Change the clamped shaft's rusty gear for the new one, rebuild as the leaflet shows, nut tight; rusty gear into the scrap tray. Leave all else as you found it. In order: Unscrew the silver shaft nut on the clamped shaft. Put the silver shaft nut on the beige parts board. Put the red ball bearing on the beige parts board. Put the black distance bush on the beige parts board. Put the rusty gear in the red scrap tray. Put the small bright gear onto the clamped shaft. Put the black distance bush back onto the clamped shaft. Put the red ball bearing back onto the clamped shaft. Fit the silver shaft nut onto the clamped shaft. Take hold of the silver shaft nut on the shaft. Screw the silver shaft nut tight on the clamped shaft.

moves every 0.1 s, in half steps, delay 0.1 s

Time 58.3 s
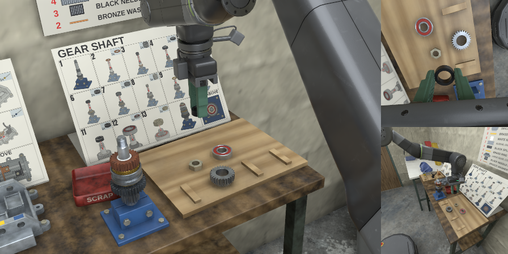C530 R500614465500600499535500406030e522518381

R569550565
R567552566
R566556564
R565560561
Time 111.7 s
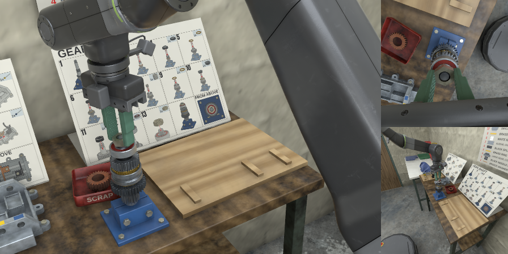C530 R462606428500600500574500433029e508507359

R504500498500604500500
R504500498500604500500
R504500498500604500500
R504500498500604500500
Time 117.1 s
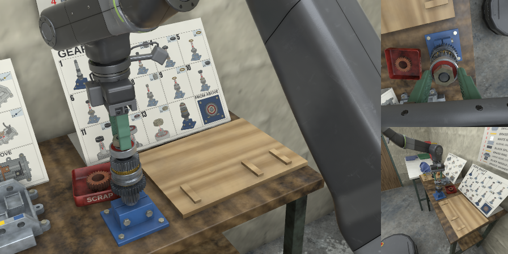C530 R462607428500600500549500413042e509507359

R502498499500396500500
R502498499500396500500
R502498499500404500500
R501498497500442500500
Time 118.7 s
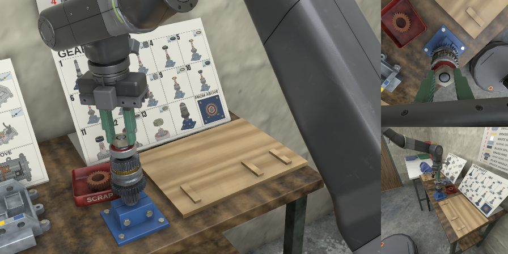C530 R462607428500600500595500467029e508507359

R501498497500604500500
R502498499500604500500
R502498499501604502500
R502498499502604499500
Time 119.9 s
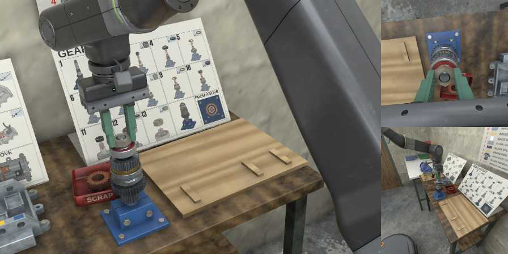C530 R462607428500600500408500461029e508507359

R502498499502604499500
R502498499500606500500
R504498498500604500500
R504498498502604499500
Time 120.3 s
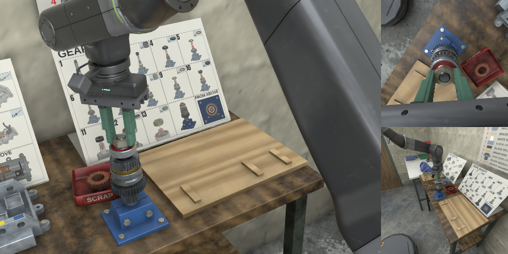C530 R462607428500600500409500540029e508507359

R504498498500604500500
R504498498500604500500
R504498498500604500500
R504498498500604500500
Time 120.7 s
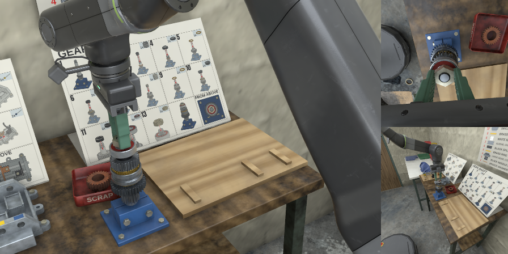C530 R462607428500600500465500594029e508507359

R504498498500604500500
R504498498500598500500
R504498498500560500500
R504498498500520500500
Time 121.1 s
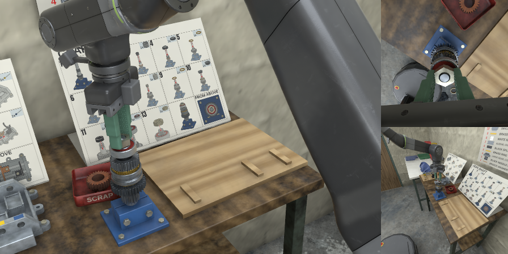C530 R462607428500600500542500591029e508507359

hold
hold
R504498498500498500513
hold
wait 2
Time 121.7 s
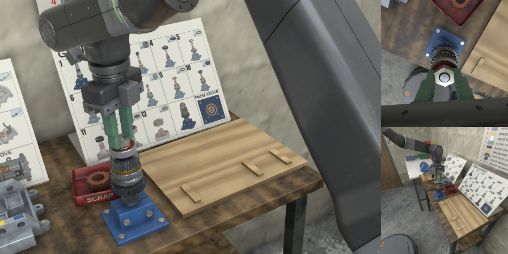C530 R462607428500600500550500587029e508507359

hold
R502498499500500500500
R502498499500492500500
R502498499500456500500
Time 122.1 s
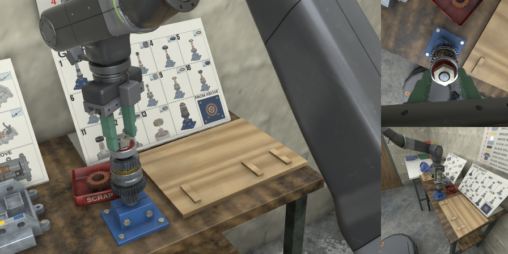C530 R462607428500600500550500587042e508507359

R502498499500416500500
R502500499500398500500
R501500497500396500500
R501498497500396500500
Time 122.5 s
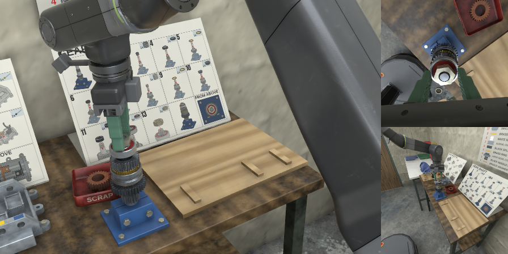C530 R462607428500600500498500600042e508507359

R502498499500396500500
R502498499500396500500
R502500499500396500500
R502498499500396500500
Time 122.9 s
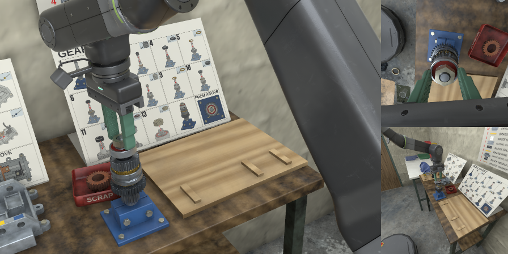C530 R462607428500600500426500568042e508507359

R502498499500396500500
R502498499500396500500
R504500498500396500500
R504500498500396500500
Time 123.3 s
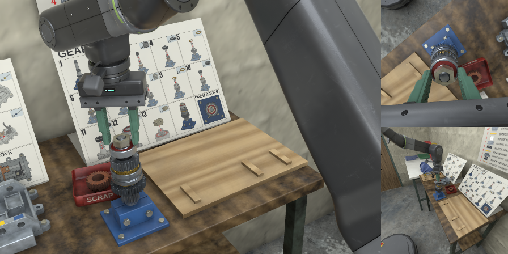C530 R462607428500600500400500494042e508507359

R502498499500396500500
R502498499500396500500
R502498499500396500500
R502498499500396500500
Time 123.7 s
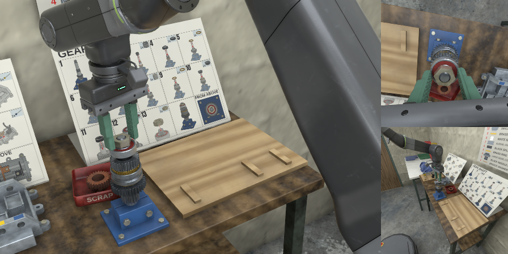C530 R462607428500600500435500424042e508507359

R502498499500396500500
R502500499502396499500
R501500497502396499500
R501498497500396500500
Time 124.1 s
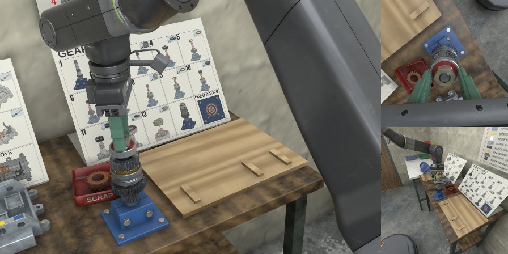C530 R462607428500600500510500401042e508507359

R502498499500396500500
R502498499500396500500
R502498499500396500500
R502498499500396500500
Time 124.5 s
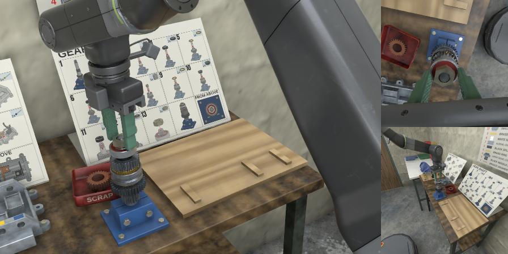C530 R462607428500600500579500439042e508507359

R504500498500404500500
R504500498500442500500
R502498499500480500500
hold
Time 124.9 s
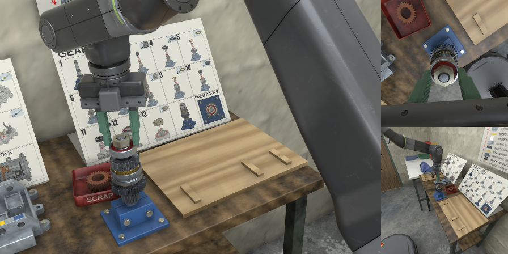C530 R462608428500600500600500499042e508507359

hold
R502498499500502500460
R502498499500502500460
R502498499500500500460
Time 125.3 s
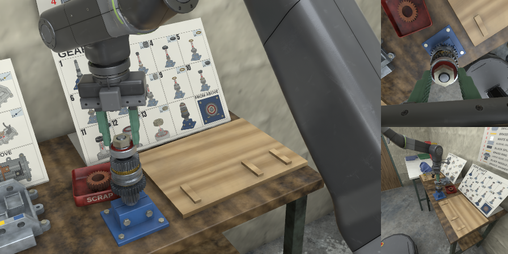C530 R462607428500600500600500501042e508507359

hold
hold
hold
hold
R504500498500500500470
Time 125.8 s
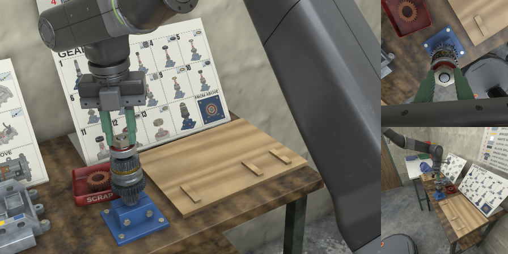C530 R462607428500600500600500501029e508507359

R504500498500508500500
R504500498500544500500
R504500498500584500500
R504500498500602500500
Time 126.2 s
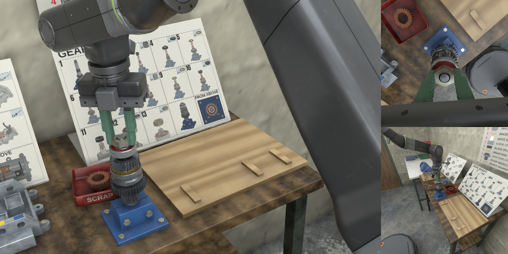C530 R462607428500600500597500477029e508507359

R504500498500604500500
R502500499500604500500
R502500499500604500500
R502500499502604499500
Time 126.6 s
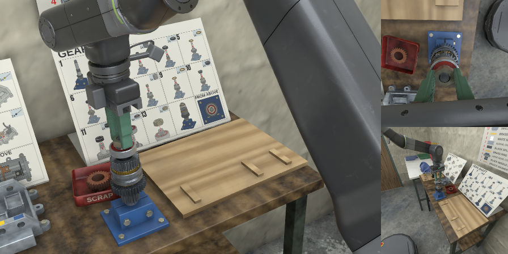C530 R462607428500600500551500414029e508507359

R502500499502604499500
R502500499500604500500
R502500499500604500500
R502500499502604499500
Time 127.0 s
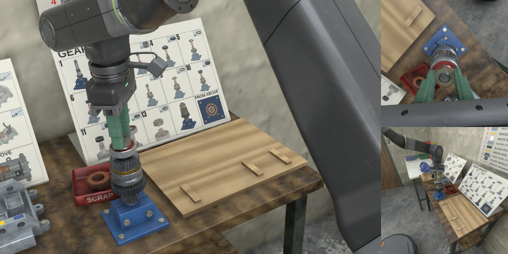C530 R462607428500600500464500407029e508507359

R502500499502604499500
R502500499502604499500
R502500499502604499500
R502500499502604499500
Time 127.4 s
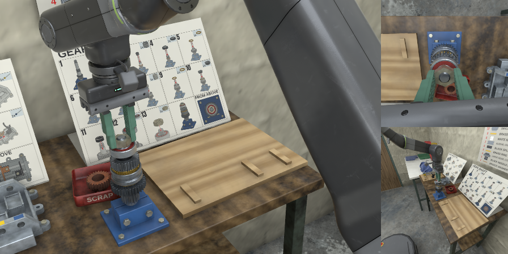C530 R462607428500600500412500453029e508507359

R502500499502604499500
R502500499502604499500
R504500498500604500500
R504500498500604500500
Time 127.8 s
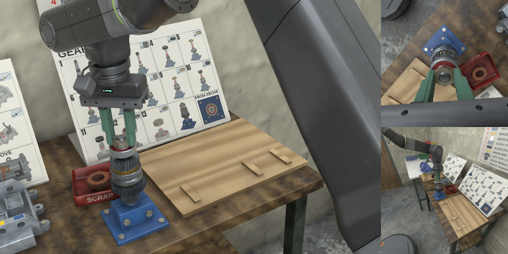C530 R462608428500600500405500531029e508507359

R504500498500604500500
R504500498500604500500
R504500498500604500500
R504500498500604500500
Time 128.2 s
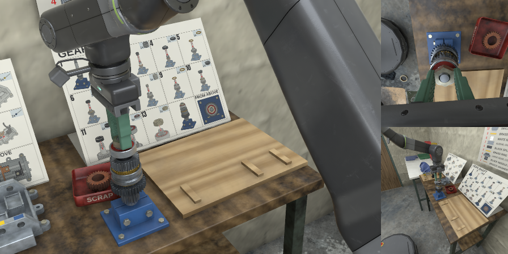C530 R462608428500600500456500590029e508507359

R504500498500606500500
R504500498500606500500
R504500498500596500500
R504500498500558500500
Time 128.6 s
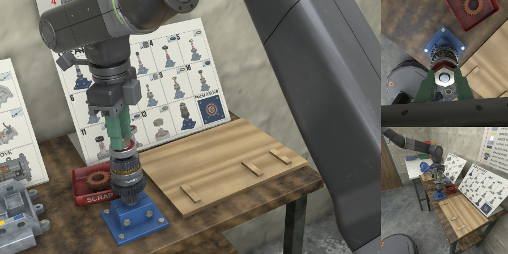C530 R462608428500600500534500594029e508507359

R504500498500520500500
hold
hold
R504500498500500500513
hold
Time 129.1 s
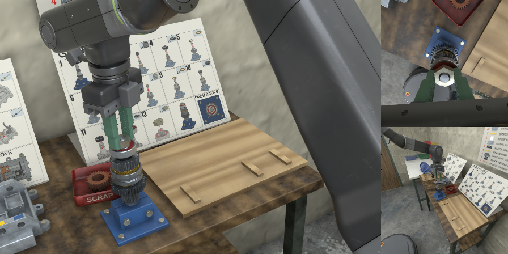C530 R462608428500600500550500587029e508507359

hold
hold
R502498499500492500500
R502498499500454500500
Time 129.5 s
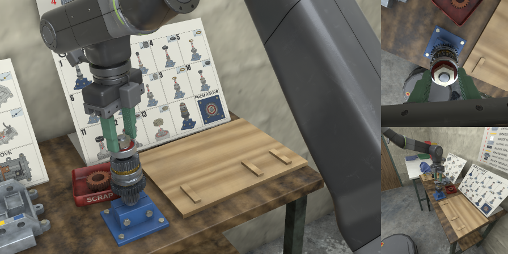C530 R462608428500600500549500587042e508507359

R502498499500414500500
R502498499500398500500
R502498499500396500500
R501498497500396500500
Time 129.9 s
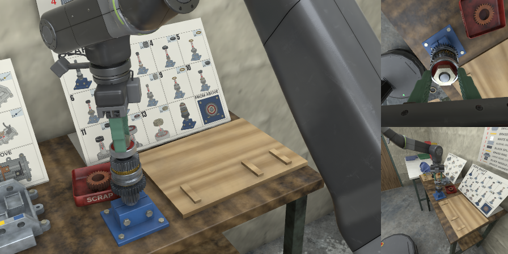C530 R462608428500600500488500599042e508507359

R501498497500396500500
R502498499500396500500
R502498499500396500500
R502498499500396500500
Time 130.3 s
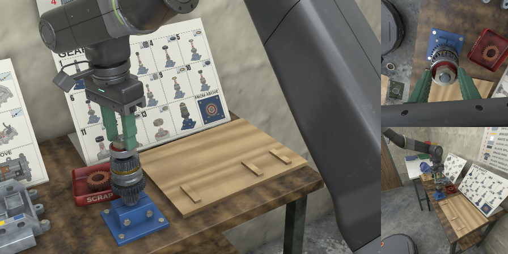C530 R462608428500600500420500560042e508507359

R502498499500396500500
R502498499500396500500
R502498499500396500500
R502498499500396500500
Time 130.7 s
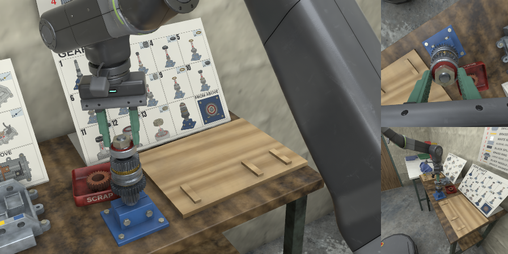C530 R462608428500600500401500483042e508507359

R502498499500396500500
R502498499500398500500
R502498499500398500500
R502498499500396500500
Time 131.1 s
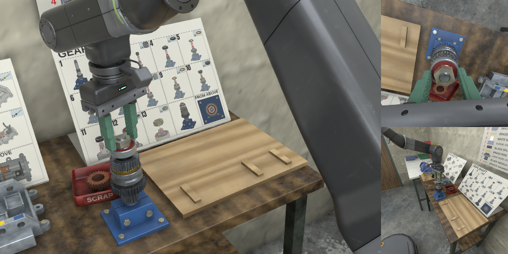C530 R462608428500600500443500418042e508507359

R504498498500396500500
R504498498502396499500
R502498499502396499500
R501498497500396500500
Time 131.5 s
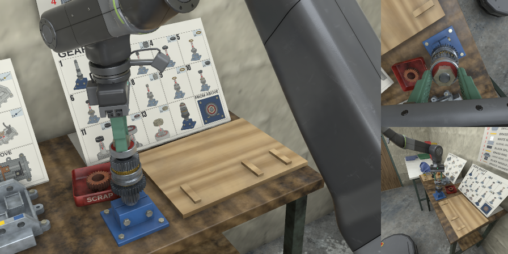C530 R462607428500600500520500402042e508507359

R502498499500396500500
R502498499500396500500
R502498499500396500500
R502498499500396500500
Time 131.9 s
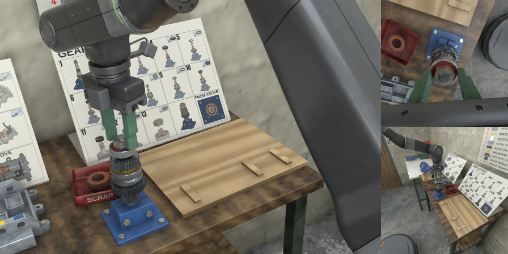C530 R462607428500600500585500447042e508507359

R502498499500404500500
R502500499500440500500
hold
hold
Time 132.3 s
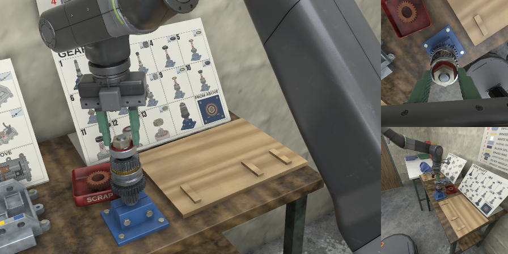C530 R462608428500600500600500500042e508507359

R501498497500500500500
R501498497500500500460
R502498499500500500460
R504498498500500500460
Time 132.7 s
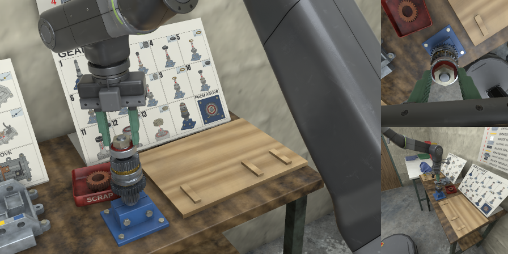C530 R462607428500600500600500501042e508507359

hold
R502498499500500500470
hold
R502498499500508500500
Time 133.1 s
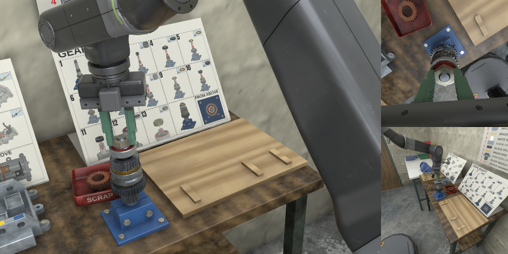C530 R462607428500600500600500501029e508507359

R502498499501544502500
R502498499501580502500
R502498499500596500500
R502498499500598500500
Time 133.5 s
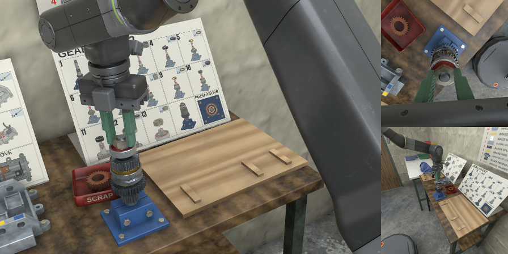C530 R462608428500600500592500460029e508507359

R504498498500598500500
R504498498500600500500
R504498498500600500500
R504498498500598500500
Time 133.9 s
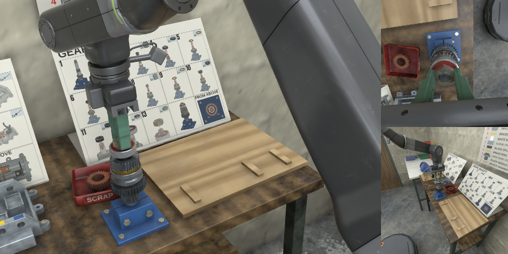C530 R462608428500600500538500407029e508507359

R504498498500598500500
R504498498502600499500
R504498498502600499500
R504498498500600500500
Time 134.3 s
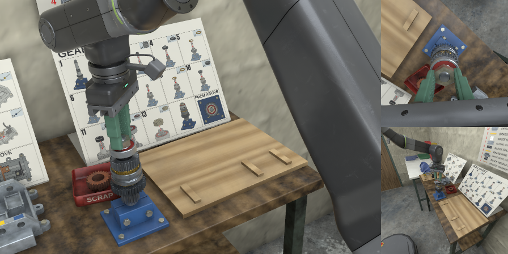C530 R462608428500600500463500407029e508507359

R504498498500600500500
R504498498502598499500
R504498498500598500500
R504498498500600500500
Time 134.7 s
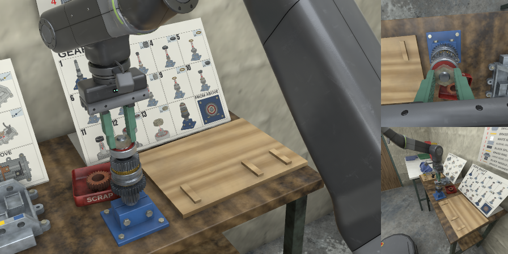C530 R462608428500600500409500458029e508507359

R504498498500600500500
R503498496500598500500
R503498496500598500500
R503498496500600500500
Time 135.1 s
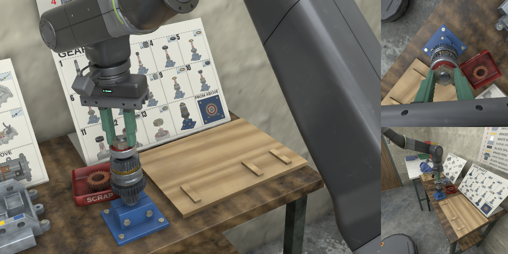C530 R462608428500600500406500533029e508507359

R503498496500600500500
R504498498500598500500
R502498499500598500500
R502498499500600500500
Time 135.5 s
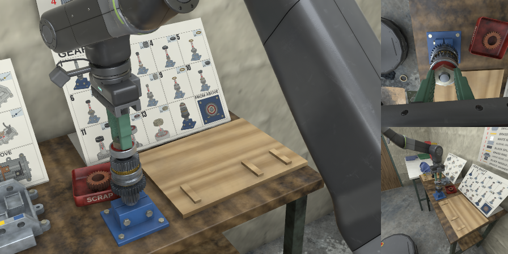C530 R462608428500600500455500589029e508507359

R501498497500600500500
R502498499500596500500
R502498499500576500500
R502498499500554500500
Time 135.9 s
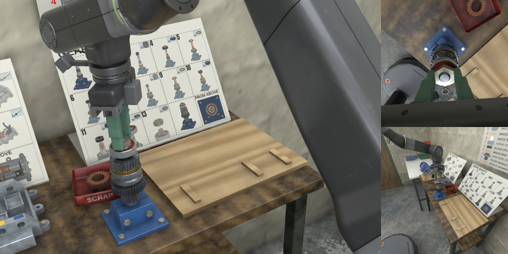C530 R462608428500600500526500597029e508507359

R502498499500530500500
hold
hold
R502498499500506500540
hold
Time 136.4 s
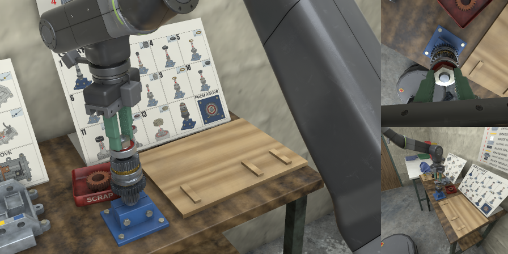C530 R462608428500600500541500591030e508507359

hold
hold
hold
hold
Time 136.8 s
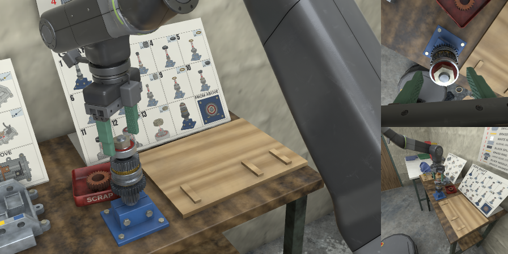C530 R462608428500600500543500590070e508507359

R503496496
R503476496
R502452499
R502426499
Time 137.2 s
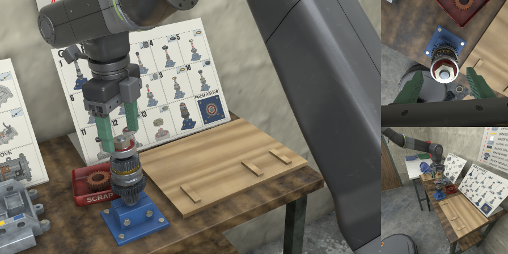C530 R462604428500600500543500590070e509507358

R502412499
R504422498
R502442499
R500470500
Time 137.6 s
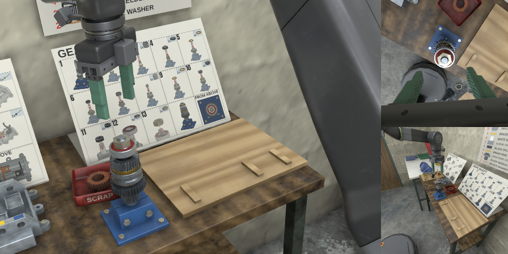C530 R462588428500600500543500590070e512502355

R502490499
hold
hold
hold
